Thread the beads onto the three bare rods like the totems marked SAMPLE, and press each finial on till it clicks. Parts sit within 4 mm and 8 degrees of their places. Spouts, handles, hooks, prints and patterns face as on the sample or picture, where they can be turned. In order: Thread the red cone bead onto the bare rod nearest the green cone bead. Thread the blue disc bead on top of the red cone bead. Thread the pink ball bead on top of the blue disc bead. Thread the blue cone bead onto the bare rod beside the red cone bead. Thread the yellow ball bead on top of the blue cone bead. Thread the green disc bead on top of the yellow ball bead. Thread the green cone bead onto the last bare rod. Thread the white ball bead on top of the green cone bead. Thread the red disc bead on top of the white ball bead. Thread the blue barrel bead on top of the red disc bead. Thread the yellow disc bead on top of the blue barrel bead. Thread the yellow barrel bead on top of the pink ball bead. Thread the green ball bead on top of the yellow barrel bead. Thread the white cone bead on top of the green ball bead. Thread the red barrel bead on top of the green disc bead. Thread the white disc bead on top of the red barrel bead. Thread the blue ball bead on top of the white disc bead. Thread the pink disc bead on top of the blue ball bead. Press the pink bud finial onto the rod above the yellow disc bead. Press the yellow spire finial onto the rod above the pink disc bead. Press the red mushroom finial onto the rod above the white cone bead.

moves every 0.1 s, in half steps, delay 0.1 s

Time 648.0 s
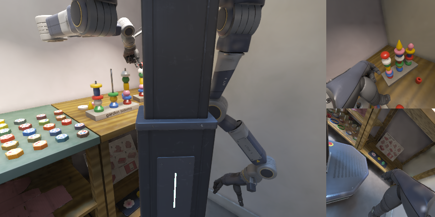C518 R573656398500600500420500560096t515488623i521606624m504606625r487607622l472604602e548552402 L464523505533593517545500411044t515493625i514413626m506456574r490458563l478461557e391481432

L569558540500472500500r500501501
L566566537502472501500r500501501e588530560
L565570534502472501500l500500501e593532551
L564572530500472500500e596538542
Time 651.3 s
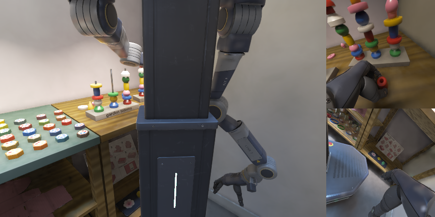C518 R573656398500600500420500560096t515488623i521606624m504606625r487607622l472604602e548552401 L506576529519593532586500449017t515476624i516434625m506456574r490459565l479461559e460505453

Lt501485496m500500497r500500497l501500497
L499494498i501513496m500500497r500500497l501499497
L497482497m500500497
L494462494m500500497r500500497l500500498
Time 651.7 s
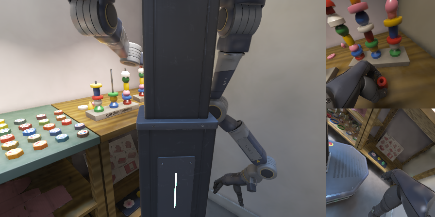C518 R573656398500600500420500560096t515488623i521606624m504606625r487607622l472604602e548552401 L506575529519593532586500449016t515476624i515435625m506456570r490459561l479460555e460505453

L482440484500504500500t502486497m500500497r500499497l500500498
L471424472500510500500e421470513
L458418458500514500500m500500497r500499497l500499498e405464511
L454418444500518500500e399464503
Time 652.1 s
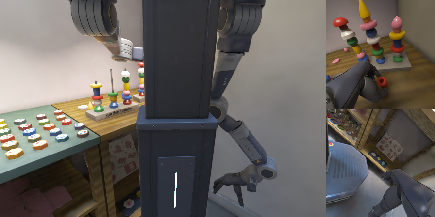C518 R573656398500600500420500560096t515488623i521606624m504606625r487607622l472604602e548552401 L502561525521593531583500445016t515476624i515435625m506456566r490459558l479460553e450501455

L454422438500520500500t501486497m500500497r500499498
L453426435500522500500
L451428435500524500500m500499498r500499499l500499499
L449428434500524500500e407466469
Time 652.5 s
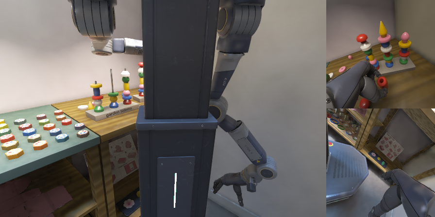C518 R573656398500600500420500560096t515488623i521606624m504606625r487607622l472604602e548552402 L492545511525593528574500432016t515476624i515435625m506456563r490458556l478459552e428494454

L445432433498524499500e409464462
L443436434498526499500e408468451
L438438437500526500500e407468440
L433442440500524500500e407472428
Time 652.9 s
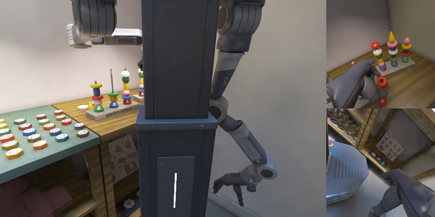C518 R573656398500600500420500560096t515488623i521606624m504606625r487607622l472604602e548551401 L480530497530593523560500420016t515476624i515435625m506455562r490457556l478458551e408487446

L426448442500524500500e410478412
L420452446500522500500e411482395
L414458453500520500500e422488384
L408464457498518499500e434496373
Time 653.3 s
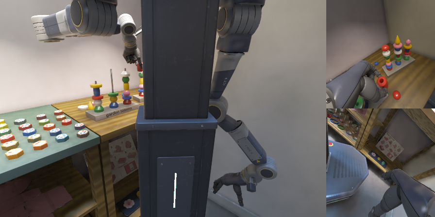C518 R573656398500600500420500560096t515488623i521606624m504606625r487607622l472604602e548552401 L463519486533593518545501411016t515476624i515435625m506455562r490457556l478458551e388482427

L405470461498514499500e448504369
L404476464500510500500e463510369
L406482465e480514381
L414486467e490514395
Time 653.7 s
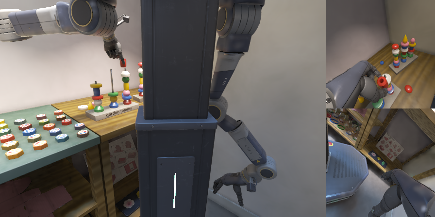C518 R573656398500600500420500560096t515488623i521606624m504606625r487607622l472604602e548552402 L442514478535593514537500407016t515476624i515435625m506455562r490457556l478458551e375482399

L435492472e499514422
L458498479e501510448
L481500488
Lt500486497
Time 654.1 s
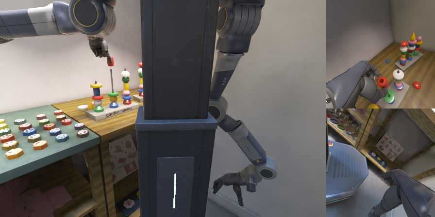C518 R573656398500600500420500560096t515488623i521606624m504606625r487607622l472604602e548552402 L429513472535593514537500407016t515476624i515435625m506455562r490457556l478458551e374485380

hold
hold
hold
hold
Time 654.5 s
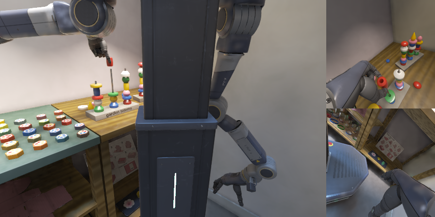C518 R573656399500600500420500560096t515488623i521606624m504606625r487607622l472604602e548552402 L429513472535593514537500407016t514476624i515435625m506455562r490457556l478458551e374485379

L503498497
L505498497
hold
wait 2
L502508499
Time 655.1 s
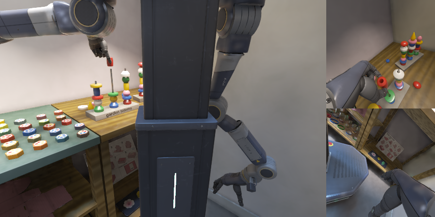C518 R573656398500600500420500560096t515488623i521606624m504606625r487607622l472604602e548552402 L430513472535593514537500407016t514476624i515435625m506455562r490457556l478458551e374485380

L502520501
L502524501
L501528498
L501540496
